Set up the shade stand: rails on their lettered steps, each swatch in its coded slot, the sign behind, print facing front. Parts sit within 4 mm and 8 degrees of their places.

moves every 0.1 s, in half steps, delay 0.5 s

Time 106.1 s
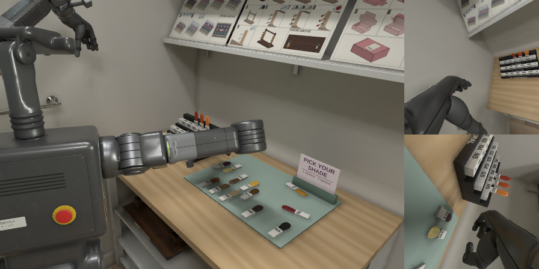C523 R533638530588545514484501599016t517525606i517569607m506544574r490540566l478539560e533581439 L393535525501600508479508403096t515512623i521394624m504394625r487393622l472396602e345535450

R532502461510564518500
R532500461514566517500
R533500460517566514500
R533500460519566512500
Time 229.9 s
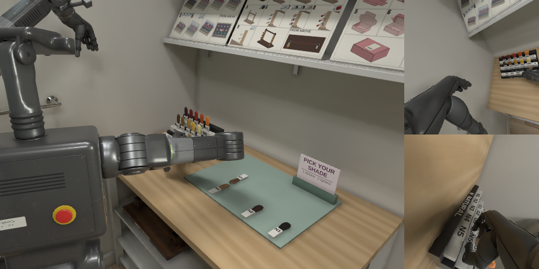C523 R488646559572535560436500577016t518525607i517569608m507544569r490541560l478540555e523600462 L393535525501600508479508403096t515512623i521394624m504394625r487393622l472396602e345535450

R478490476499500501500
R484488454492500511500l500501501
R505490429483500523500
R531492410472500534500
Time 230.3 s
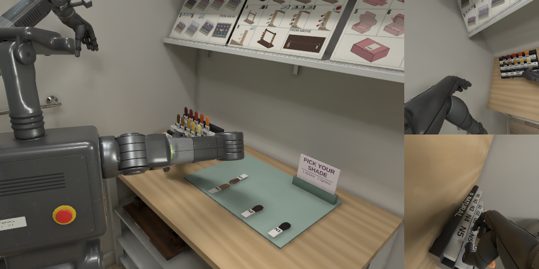C523 R488646559572535560436500577016t518525607i517569608m507544574r490540565l479538558e523600462 L393535525501600508479508403096t515512623i521394624m504394625r487393622l472396602e345535450

R545496402467500543500
R550498400461502549500e537420388
R548500405458502551500
R543498419463500550500
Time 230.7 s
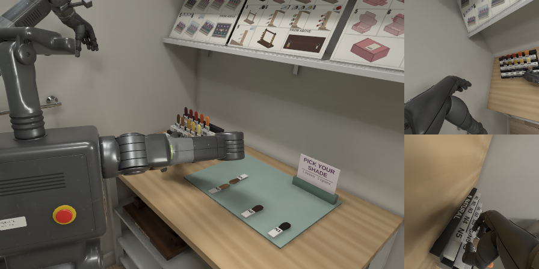C523 R485645555571538559436500577016t518525607i517569608m507544574r490540566l479538559e524599461 L393536525501600508479508403096t515512623i521394624m504394625r487393622l472396602e345536450

R537498433469500543500
R532498442472500537500
R529500450474500533500
R526498456476502530500
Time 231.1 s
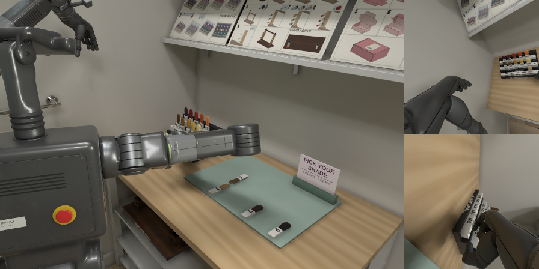C523 R493646536558566548436500577016t518525607i517569608m507544574r490540566l478539559e532585443 L394535525501600508479508403096t515512623i521394624m504394625r487393622l472396602e345535450

R525498460481502526500e493476476
R524500461481502526500e504510462
R529502447476502533500e509540450
R539504429468500541500
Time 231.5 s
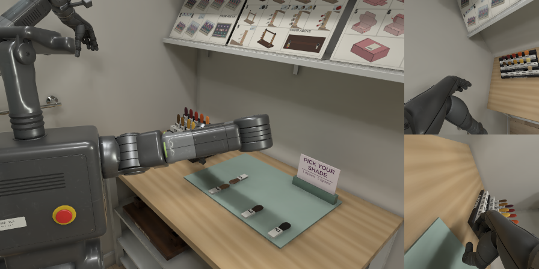C523 R500647521535589529437499577016t518525607i517569608m507544574r490540566l478539559e533572427 L393535525501600508479508403096t515512623i521394624m504394625r487393622l472396602e345535450

R544506415464500549500
R545506410465498550500
R541510420469500543500
R534518433476500533500
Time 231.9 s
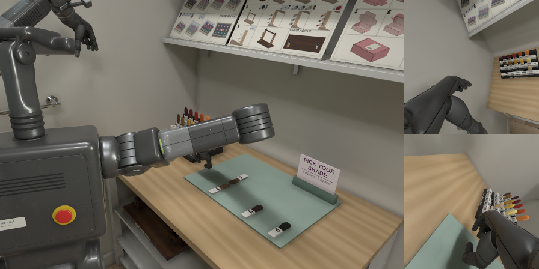C523 R505647512518597515438499578016t518525607i517569608m507544574r490540566l478539559e532565421 L393536525501600508479508403096t515512623i521394624m504394625r487393622l472396602e345536450

R521526456483500520500
R510528479490498510500
R500518494
R499508499
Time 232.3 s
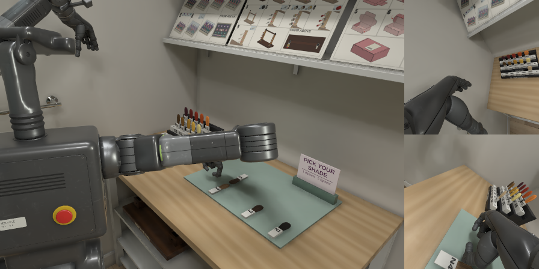C523 R512649497488599493438498579016t518525607i517569608m507544574r490540566l478539559e533574411 L394535525501600508479508403096t515512623i521394624m504394625r487393622l472396602e345535450

hold
hold
hold
R499498501
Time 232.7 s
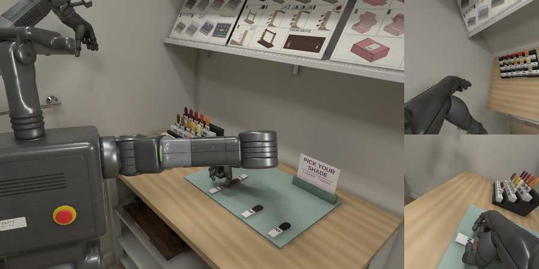C523 R517653487472594482439497579016t518525607i517569608m507544574r490540566l478539559e534577410 L394535525501600508479508403096t515512623i521394624m504394625r487393622l472396602e345535450

hold
R499506501
R499516501
R497522503
R499522501
R499518501
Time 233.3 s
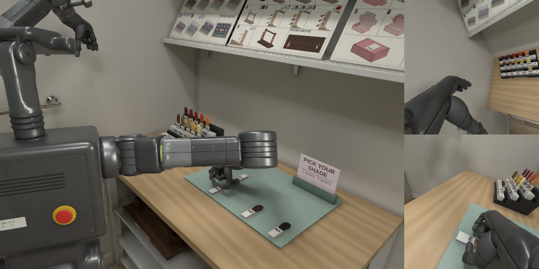C523 R517655486472594481438497579016t518525607i517569608m507544574r490540566l478539559e534577411 L393535525501600508479508403096t515512623i521394624m504394625r487393622l472396602e345535450

R499512499
R497506500
hold
hold
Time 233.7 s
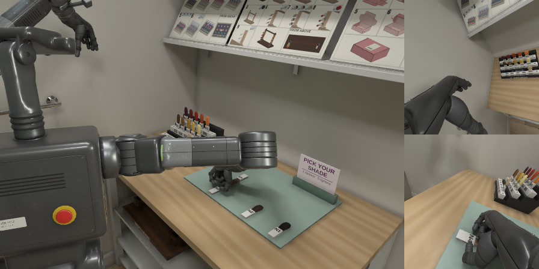C523 R517658487472594481438497579016t518525607i517569608m507544574r490540566l478539559e534578412 L394535525501600508479508403096t515512623i521394624m504394625r487393622l472396602e345535450

Rt499501500i500499500
Rt500505500i501495500
hold
Ri501495500
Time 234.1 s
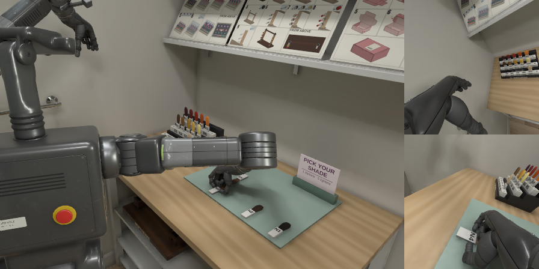C523 R517661487472594481438497579016t518525607i517569608m507544574r490540566l478539559e534580413 L394535525501600508479508403096t515512623i521394624m504394625r487393622l472396602e345535450

Rt500498499i500499499
Rt500501498i500497498r500500499
Rt500504497i500495497m500500497r500500497l501500497
Rt500506498i501494498
Rm500500497r500500497
R499494499t500506498i501493498m500500497r500500497l501500498
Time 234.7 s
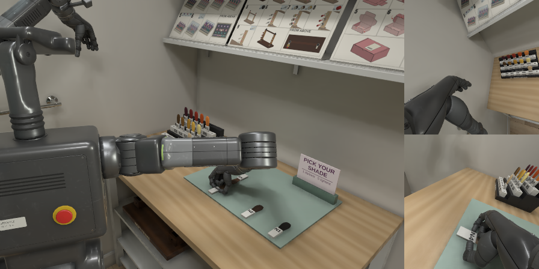C523 R517661487472594481438497579011t517529607i518565608m507544574r490540566l478539559e534580413 L393535525501600508479508403096t515512623i521394624m504394625r487393622l472396602e345535450

R499490499i501492497m500500497l501500498
R497482500t501507497m500500497r500500497l500500498
R497476500m500500497r500500497l500500498
R497474500
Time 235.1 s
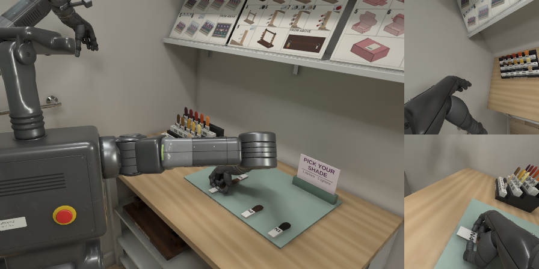C523 R517661487472594481438497579010t517529606i518564607m507544571r490540564l479539557e534580413 L393535525501600508479508403096t515512623i521394624m504394625r487393622l472396602e345535450

R499474499m500500497r500501498l500501498
R500480500
hold
R499496501497500500500m500501498r499501499l500501499
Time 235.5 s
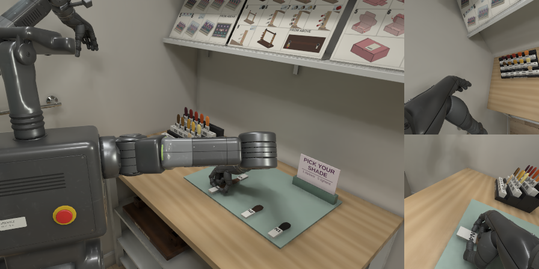C523 R517660487472594481438497579010t517529607i518564608m507544568r490540561l479539555e534579413 L394535525501600508479508403096t515512623i521394624m504394625r487393622l472396602e345535450

R497498500
R497498500500500500500
Rr500501499l500501499
hold
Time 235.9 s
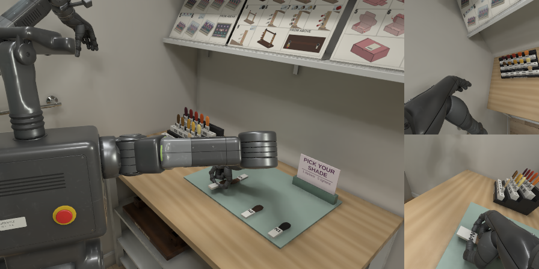C523 R517655487472594481438497579010t518529607i518564608m507544564r490540558l479540552e534578411 L393535525501600508479508403096t515512623i521394624m504394625r487393622l472396602e345535450

hold
hold
hold
R496498501
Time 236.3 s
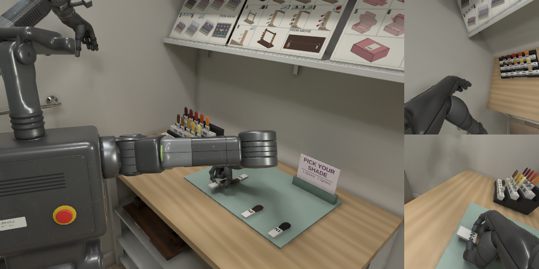C523 R517655487472594480438498579010t518529607i518564608m507545562r490541557l478541551e534578411 L394535525501600508479508403096t515512623i521394624m504394625r487393622l472396602e345535450

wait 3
R493484510501500496500
R485472524507500490500
R470466551515500479500
R454470576522498469500
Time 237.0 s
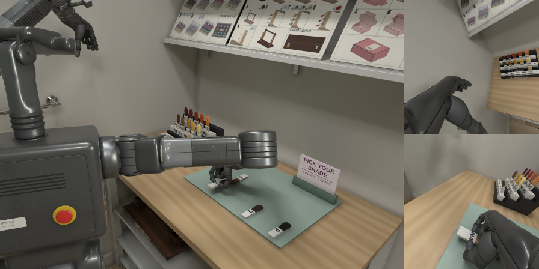C523 R517655487472594481438498579010t518529607i518564608m507545562r490542556l478542551e534578411 L394535525501600508479508403096t515512623i521394624m504394625r487393622l472396602e345535450

R443472596529498456500
R441474598535498450500
R445476586535500453500
R454480570531500460500e492462551
